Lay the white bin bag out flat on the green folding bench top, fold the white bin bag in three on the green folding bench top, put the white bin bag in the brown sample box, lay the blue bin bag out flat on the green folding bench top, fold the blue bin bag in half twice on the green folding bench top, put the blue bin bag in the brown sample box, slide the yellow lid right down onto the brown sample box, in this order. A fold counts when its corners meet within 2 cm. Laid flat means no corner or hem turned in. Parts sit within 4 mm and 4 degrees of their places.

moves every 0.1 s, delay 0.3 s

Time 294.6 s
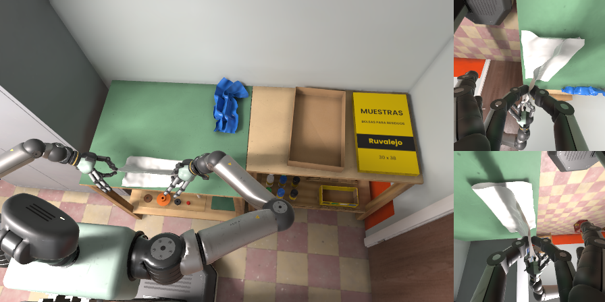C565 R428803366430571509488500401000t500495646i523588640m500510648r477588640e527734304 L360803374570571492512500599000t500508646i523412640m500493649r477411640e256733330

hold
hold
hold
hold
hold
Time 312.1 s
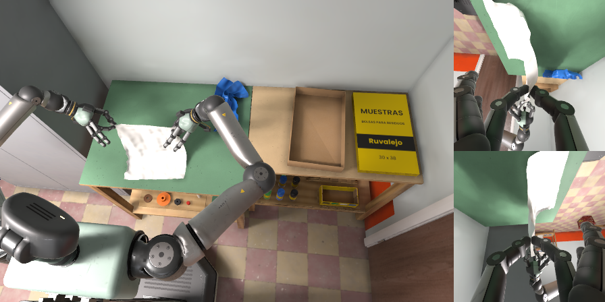C565 R433772406430571509488500401000t500495646i523588640m500509648r477588640e514720329 L365772414570571492512500599000t500508645i523412640m500493649r477411640e276721354

hold
hold
hold
hold
hold
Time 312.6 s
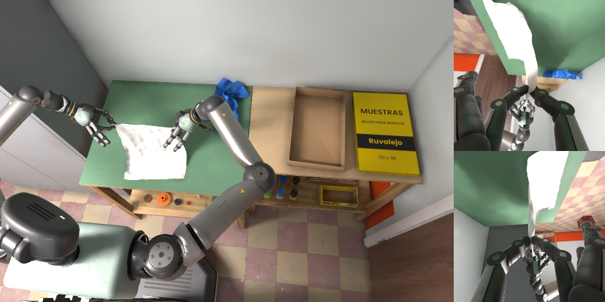C565 R433772406430571509488500401000t500495646i523588640m500509648r477588640e514720329 L365772414570571492512500599000t500508645i523412640m500493649r477411640e276721354

hold
hold
hold
hold
hold
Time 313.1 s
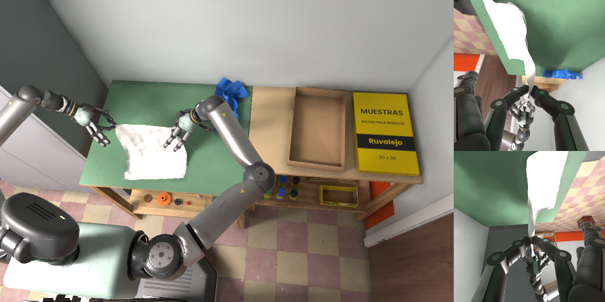C565 R433772406430571509488500401000t500495646i523588640m500509648r477588640e514720329 L365772414570571492512500599000t500508645i523412640m500493649r477411640e276721354

hold
hold
hold
hold
hold
